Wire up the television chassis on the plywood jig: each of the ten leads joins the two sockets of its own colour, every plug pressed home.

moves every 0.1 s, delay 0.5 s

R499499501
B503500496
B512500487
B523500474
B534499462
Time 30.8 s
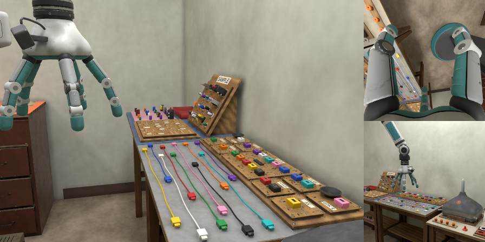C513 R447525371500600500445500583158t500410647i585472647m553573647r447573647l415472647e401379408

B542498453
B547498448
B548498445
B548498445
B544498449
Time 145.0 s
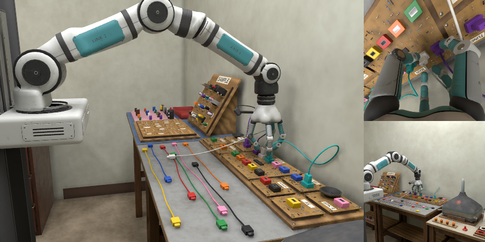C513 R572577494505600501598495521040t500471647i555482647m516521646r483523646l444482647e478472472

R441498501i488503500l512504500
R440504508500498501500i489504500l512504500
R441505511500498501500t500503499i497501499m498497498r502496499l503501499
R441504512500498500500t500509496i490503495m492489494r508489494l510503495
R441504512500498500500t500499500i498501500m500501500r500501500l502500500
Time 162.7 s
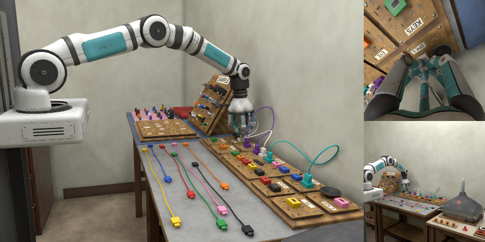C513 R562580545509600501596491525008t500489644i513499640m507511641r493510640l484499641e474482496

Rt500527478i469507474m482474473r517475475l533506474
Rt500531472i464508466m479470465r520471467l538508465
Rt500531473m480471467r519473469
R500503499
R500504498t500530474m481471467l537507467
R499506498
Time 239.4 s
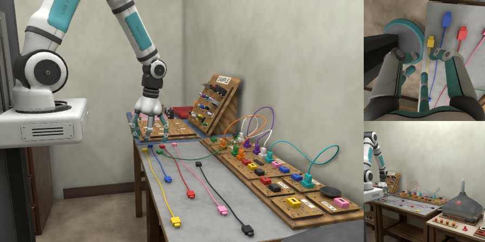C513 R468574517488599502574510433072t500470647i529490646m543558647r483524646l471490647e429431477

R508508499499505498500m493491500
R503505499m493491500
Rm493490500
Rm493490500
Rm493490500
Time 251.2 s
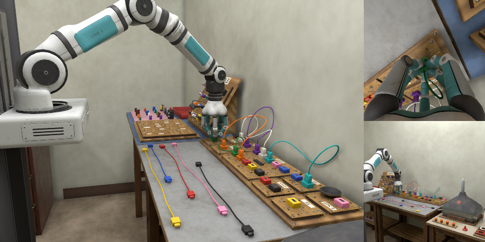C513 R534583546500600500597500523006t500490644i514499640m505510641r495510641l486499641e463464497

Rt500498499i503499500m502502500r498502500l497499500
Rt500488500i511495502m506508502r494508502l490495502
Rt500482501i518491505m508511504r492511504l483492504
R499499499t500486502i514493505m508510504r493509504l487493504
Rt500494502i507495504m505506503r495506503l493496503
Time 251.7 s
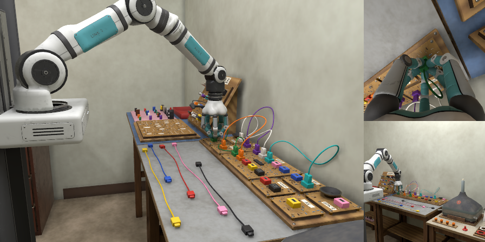C513 R534582546500600500597499523011t500487645i516499641m507512642r493512642l483498642e463464496

Rt500499501m503503502r497503502l499498502
Ri499500501r498502501l502500501
Ri498500500
Ri497501500r499501500l503501500
R500500499
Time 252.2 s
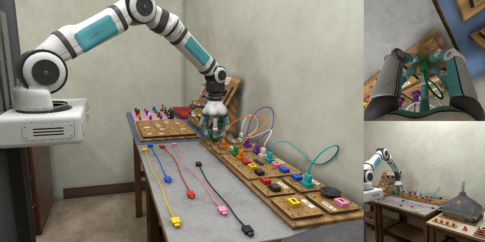C513 R534583546500600500597499523039t500470646i532491645m515522645r485521645l469491645e463464496

R500500500l501500500
R500499500
R500497499
R500495499
R499492499
R499487499
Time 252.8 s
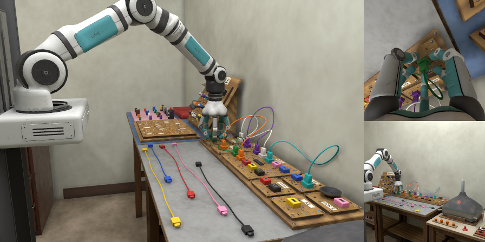C513 R534583546500600500597499523043t500470647i529491647m517524647r483524647l472491646e463464497

R497483498
R492480497
R482479494
R466478488500498500500
R454482478500493500500
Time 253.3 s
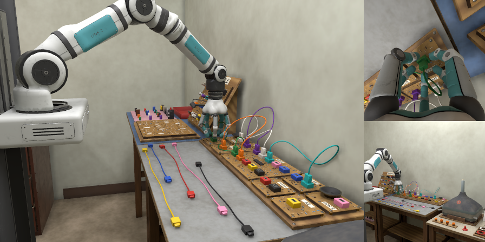C513 R534579546501600501597499523043t500470647i529491647m517524647r483524647l472491646e462463496

R456492462500482500500
R466501448500471501500
R475504440500466501500
R479504439499464501500
R480504440499462500500
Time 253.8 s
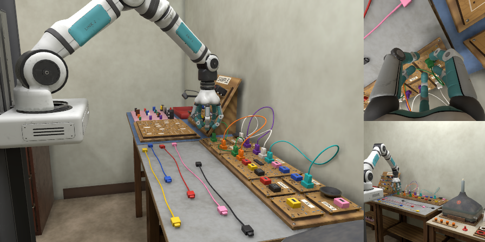C513 R518569539501600501595499531043t500470647i529491647m517524647r483524647l472491646e452448491

R480504441499461500500
R480504440499462500500
R481505440499462500500
R481505439499463500500
R480504439498465500500
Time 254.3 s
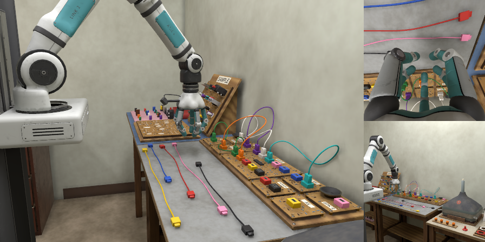C513 R505571510500600501561499579043t500470647i529491647m517524647r483524647l472491646e442436476

R480505439498470500500
R482507444499478500500
R487510460499489500500
R493510478
R498506491499499500500
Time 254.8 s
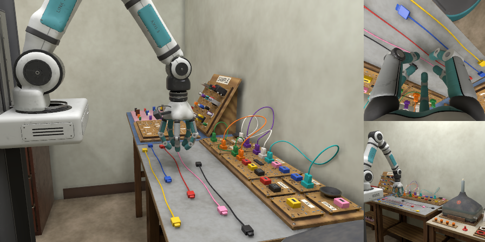C513 R493575474500600500489500599043t500470647i529491647m517524647r483524647l472491646e435430462

hold
R500499499
hold
hold
hold
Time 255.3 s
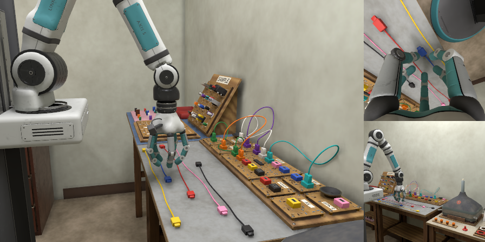C513 R488579459500600500474501597043t500470647i529491647m517524647r483524647l472491646e434429456

hold
R499507499500501500500
R499515499
R500518499
R500517499
R499515500
R499511500
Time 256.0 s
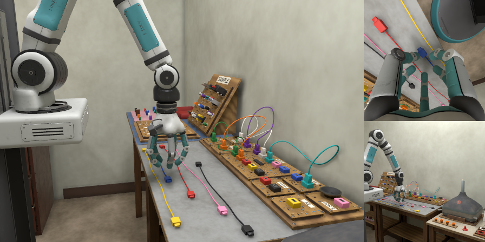C513 R488580459500600499475501597043t500470647i529491647m517524647r483524647l472491646e435430456

R499507499
R499505499
hold
hold
hold
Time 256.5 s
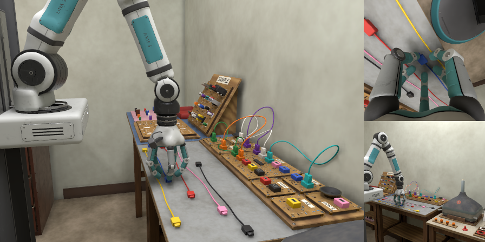C513 R488589459500600499475501597043t500470647i529491647m517524647r483524647l472491646e444434457

Ri496501500l503501500
Ri491503501l509503501
Ri481506491l519506491
Ri481506490l519506490
Ri481506489l519506489
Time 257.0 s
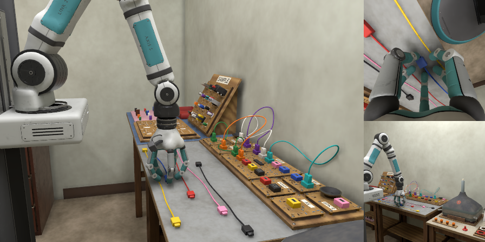C513 R488590459500600499475501597044t500470647i529491646m517524647r483524647l472491646e445435457

Ri483505488l517505488
Ri482504487l518504487
Rl517502488
Ri483501489l517500489
hold
hold
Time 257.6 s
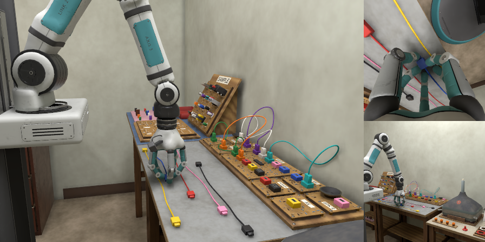C513 R488590459500600499475501597043t500470647i516497641m517524647r483524647l486498641e446435457

R500492499
R502484498
R510475494500498500500
R521471488500496500500
R534481481500493500500
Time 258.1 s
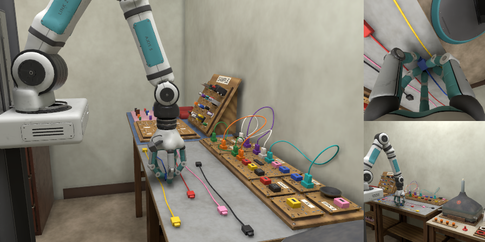C513 R488590459500600499475501597043t500470647i515498640m517524647r483524647l486499640e446435457

R543493476500492500500
R547499474500491500500
R548500474500491500500
R547500474500491500500
R545502475500491499500
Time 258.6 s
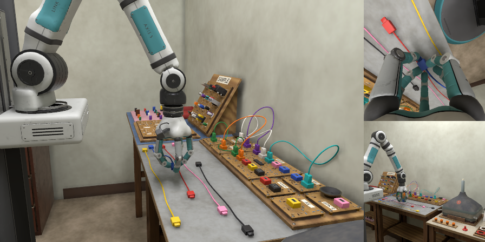C513 R500579452501600499468501595043t500470647i515498640m517524647r483524647l486499640e440432454

R537513480500493499500
R527525485500495499500
R515525492499497499500
R504518498
R499508500
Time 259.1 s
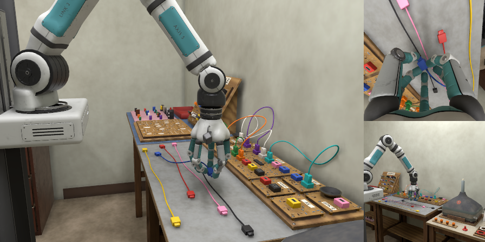C513 R523580439500600500453500589043t500470647i515498640m517524647r483524647l486499640e455441448

R498502500
hold
hold
hold
hold
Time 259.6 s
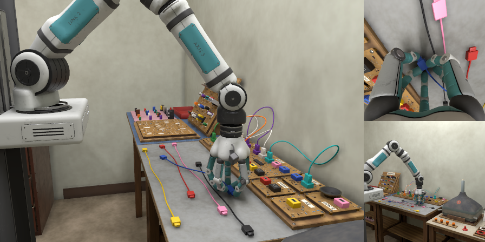C513 R531590435500600499449501586043t500470647i515498640m517524647r483524647l486499640e465450445

R500498501
hold
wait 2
Ri509497499l491497499
Ri508495499l492495499
Ri508495499l492494499
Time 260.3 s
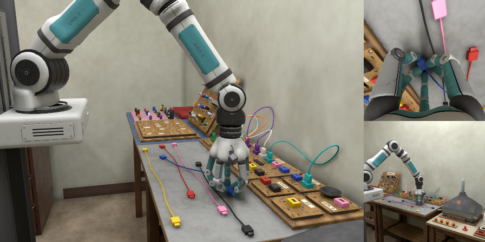C513 R531590436501600499449501586043t500470647i515498640m517524647r483524647l486499640e464450445

Ri510495500l491495499
Ri513496502l488496501
Ri512497503l486497503
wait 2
Ri501500500
hold
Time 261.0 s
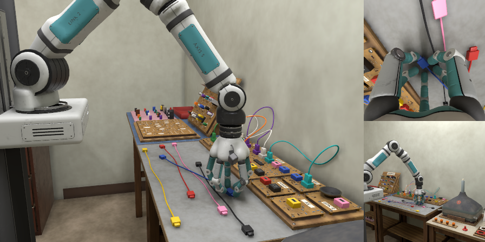C513 R531590435501600499449501586043t500470647i526493639m517524647r483524647l477493638e464450445

hold
R499497500i504497505m501501500l496497505
R499494500i501498505l500498505
R499488500i496500504l504500504
R499482500i491502501l509502501
R498478501t500503499i497500499m497496498r503496498l502500499
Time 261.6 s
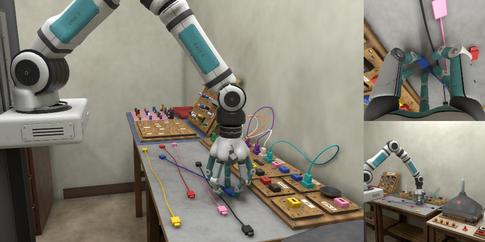C513 R531590435501600499449501586044t500470647i535490641m517524647r483524647l465491642e464450445

R496476504500503500500t500510496i491503496m492488494r508489494l509503496
R488477515500516500500t500499500i499500500m501500500r499501500l502500500
R480480526500530500500i498501501m503503502l502501501
R478487530500537500500t500494502l500500502
R478494530501540501500
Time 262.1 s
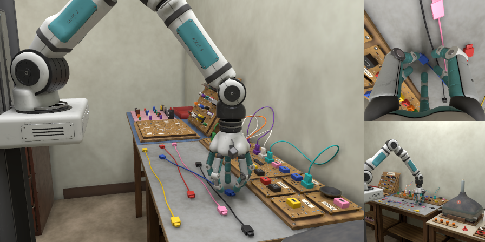C513 R531583436501600499449501586043t500470646i532490646m517524646r483524646l468490646e460446446

R479498529501542501500i499500501
R479499527500542500500m500501500
R480499526500542500500
R480499525501542500500
R481499525501542500500
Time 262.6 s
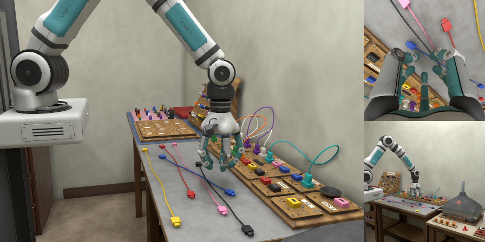C513 R523575447501600498493502600043t500470646i530490646m517523646r483524646l471491646e451438452

R481500525501542501500
R482499525500542501500
R482499524500542500500
R481499524501542500500
R480499525501542500500
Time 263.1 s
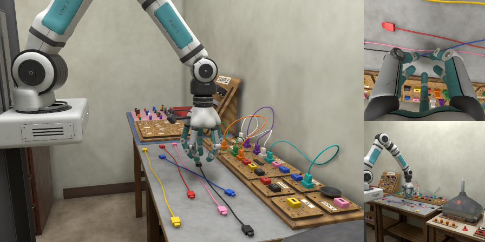C513 R511574464500600499572501569044t500470646i529490647m518524647r482524646l471491646e445435458

R480499526500542500500
R480499526500542500500
R479499527501542500500
R478500529501542500500
R476500532501540500500
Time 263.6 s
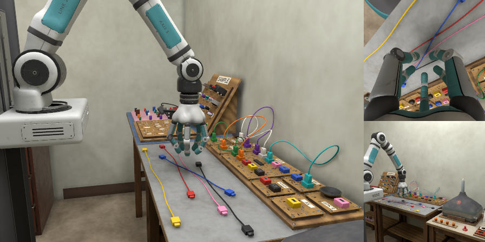C513 R502574477499600500600501504044t500470646i529490647m518524647r482524646l471491646e439432463

R475502532501536500500
R480506526501522500500
R487509517
R493506507
hold
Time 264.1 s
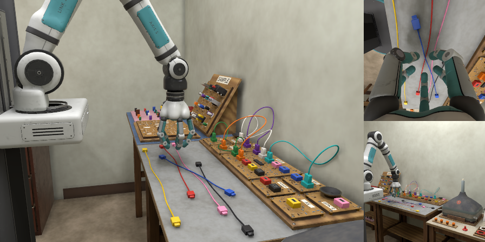C513 R490574495499600501568501426044t500470646i529490647m518524647r482524646l471491646e434431469

hold
R500499499
hold
hold
hold
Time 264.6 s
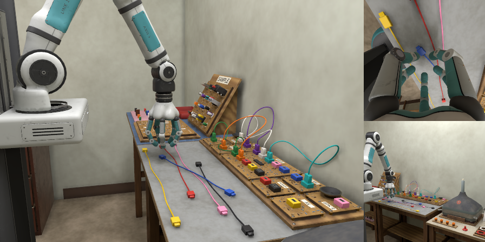C513 R483578504500600501552501415044t500470646i529490647m518524647r482524646l471491646e433431473

hold
hold
R500499498
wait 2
R499500499
hold
R499501499
R498507500500499500500
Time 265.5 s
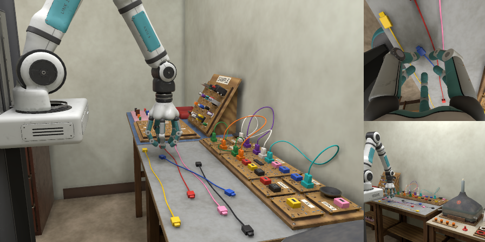C513 R484577503500600502552502415044t500470646i529490647m518524647r482524646l471491646e433431473

R498515502499498501500
R498520502499498501500
R498520501500498500500
R499516500
R499512499
R499508499
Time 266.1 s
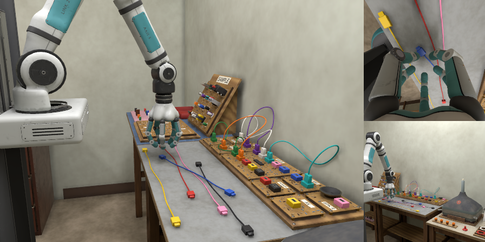C513 R483581504499600501554501416044t500470646i529490647m518524647r482524646l471491646e436433475

R499504499
hold
R500500499
R500500499
hold
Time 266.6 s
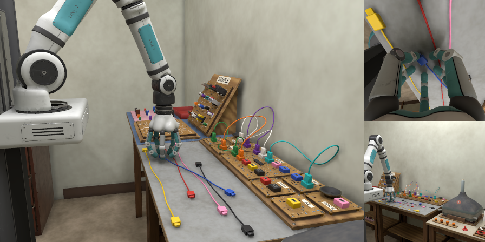C513 R483590504499600501555501417044t500470646i529490647m518524647r482524646l471491646e442437479

Ri490503500l509503501
Ri489504499l510503500
Ri481507490l519506490
Ri481506490l519506490
Ri482506488l518506488
Ri482504487l518505487
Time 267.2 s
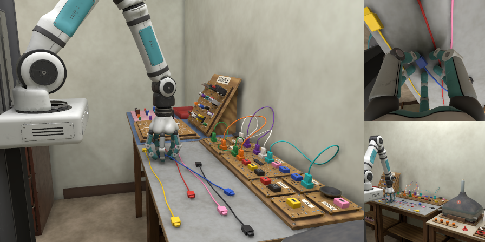C513 R483590505499600501555501417045t500470646i528491647m518524647r482524646l472491647e443438479

Rl518503487
Ri482501488l518501488
hold
Rl517500489
hold
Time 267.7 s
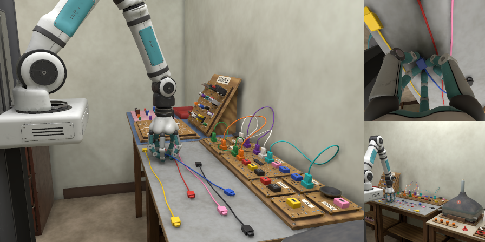C513 R483590505499600501555501417044t500470646i514498642m518524647r482524646l485498642e443438479

hold
R504489492
R508480486
R506485488
hold
hold
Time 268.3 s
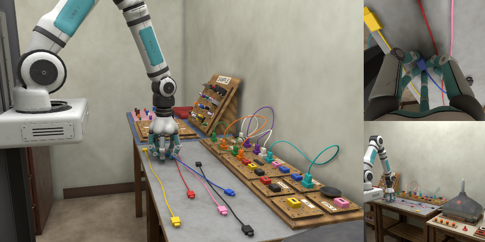C513 R483590505499600501555501417044t500470646i514499641m518524647r482524646l485499641e443438479

hold
hold
Rt500510501m494492501r506492501
Rt500517500m494491500
Rt500527490m488484491r512484491
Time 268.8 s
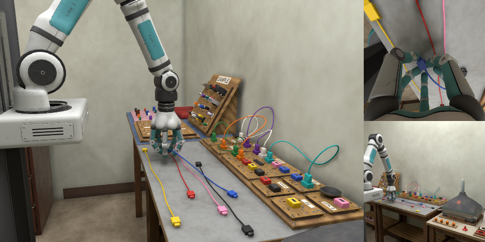C513 R485585501499600501555501417044t500470646i514499641m518524647r482524646l485499641e440435475

Rt500515499m488484490r512484490
Rt500529485m489484489r511484489l517497490
Rt500533477i483497490m490484488r510484488
Rt500528476i482499489m491484487r509484487l518499489
Rm492484487r509484487l519500489
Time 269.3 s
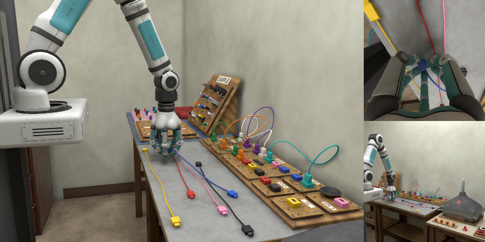C513 R485585501499600501555501417024t500480648i514501641m511516646r488516646l485500641e440435475

hold
Rt500526479i481499489
hold
hold
hold
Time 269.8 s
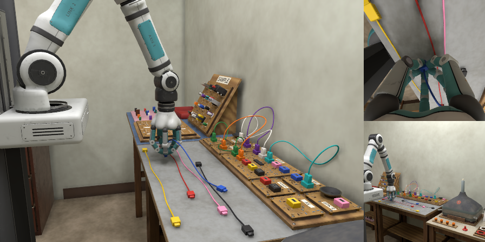C513 R485585501499600501555501417007t500488645i514500640m506510641r494510641l485499640e440435475

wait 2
R500490499
R504480497500499500500
R518474487500495500500
R534474477499489499500
R547482470499483499500
R553492466499477498500
R556498464498474498500
R556500464498473497500
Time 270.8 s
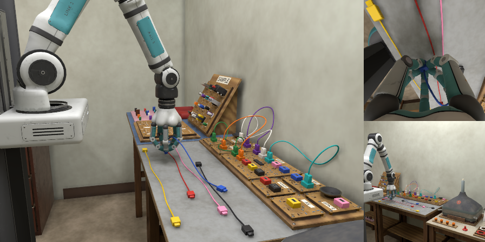C513 R487580500499600501557501418007t500488645i514500640m506510641r494510641l485499640e437432472

R556500464498472497500
R557499466499472497500
R560499471499472497500
R562500476499472497500
R563500482500473496500
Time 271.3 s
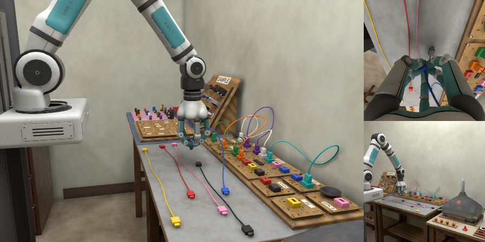C513 R515573482501600499584498445007t500488645i514500640m506510641r494510641l485499640e448437465

R564499487500476496500
R562499491500481497500
R557500494500486498500
R542501496500492499500
R526501498
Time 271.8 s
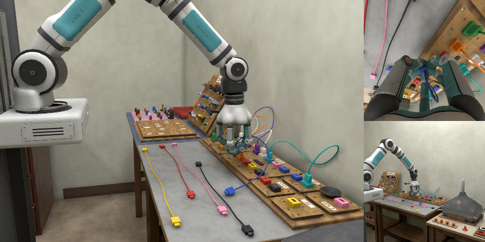C513 R548574466506600500600494495007t500488645i514500640m506510641r494510641l485499640e465450459

R511500499
hold
hold
R499498500500500499500
hold
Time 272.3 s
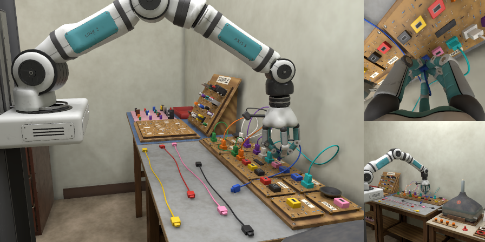C513 R578574461508600502597491522007t500488645i514500640m506510641r494510641l485499640e479469457

hold
hold
hold
R500504500501500500500
R500509500501499501500
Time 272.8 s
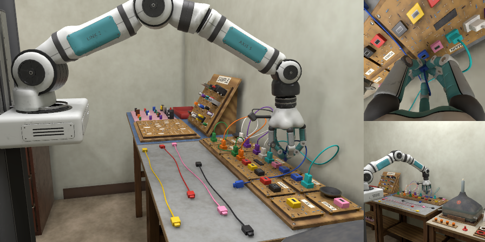C513 R579574461510600502597490522007t500488645i514500640m506510641r494510641l485499640e479470457

R499510499
R499508500
R499507500
R499505500
R499504499
R499503499
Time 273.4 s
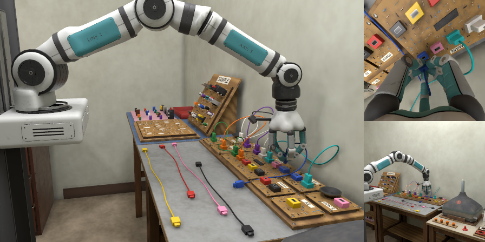C513 R579578461509600503597491523007t500488645i514500640m506510641r494510641l485499640e481472457

R499502500
R499502500
hold
hold
Rt500510494i492498498m496493497r504493497l508498498
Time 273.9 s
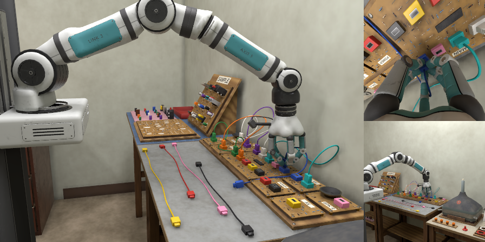C513 R579580461509600503597491523007t500488645i514500640m506510641r494510641l485499640e481473457

Rt500523483i476503484m486479482r514480482l524503484
Rt500533471i465507468m480470466r521471466l536506469
Rm479470465r521471466
R499503500i465507468m480471466
R499504500r520472467
R499506500
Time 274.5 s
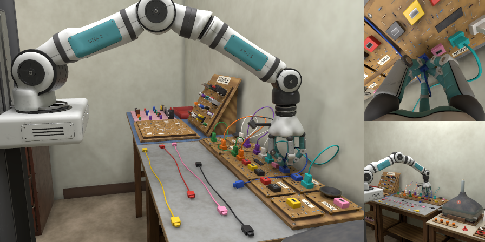C513 R579580462509600503597491523007t500488646i514500641m506509641r494509641l485499641e481474457

R499509500
R499510500
R499511500
R499510500
R499513500
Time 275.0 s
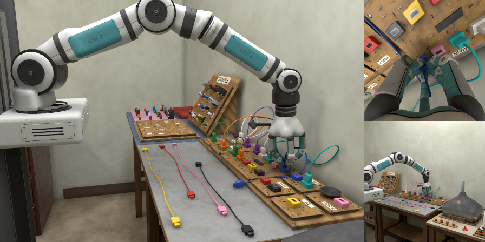C513 R579581462509600503597491523006t500488645i514500640m505509641r495508640l485499640e482474457

R499515500
R499518500
R499520500
R499523500
R499525500
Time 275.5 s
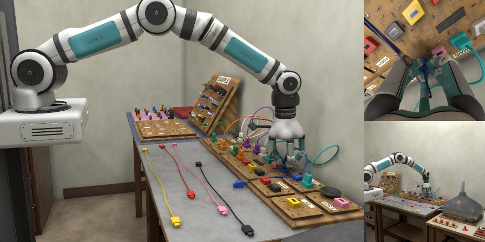C513 R579582462509600503597491523006t500488645i514500640m505509641r495508640l485499640e482475457

R502502500500500500500
R501502500
R500502500
hold
hold
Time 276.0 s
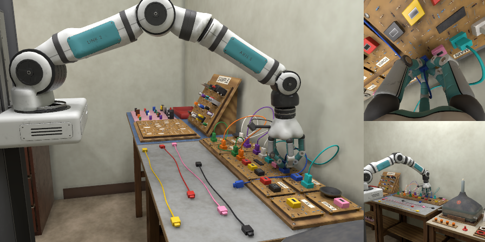C513 R579582462510600503597490523006t500488645i514501640m505509641r495509640l485499640e482476457

hold
R499499499500500500500
hold
hold
hold
hold
